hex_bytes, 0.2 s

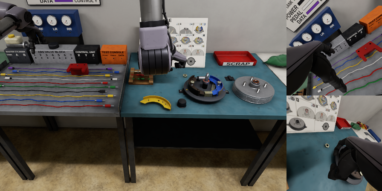R 161 536 880, -1 100 1, 86 0 51, 14, tips 16 26 107, 23 66 108, 5 44 73, -11 40 65, -27 37 58. L -544 414 927, 0 100 0, -1 0 -100, 96, tips 15 12 123, 26 -105 124, 5 -106 125, -16 -106 122, -40 -102 103. Base. Camera 635, -1 63 78, 100 1 0

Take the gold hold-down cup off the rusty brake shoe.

6B98A97F77F780AC3AE267FF8247FE7F57D98008008017FC8008008008048047F6800800800800800800000800800800800800800800800800800800800800800800800800800
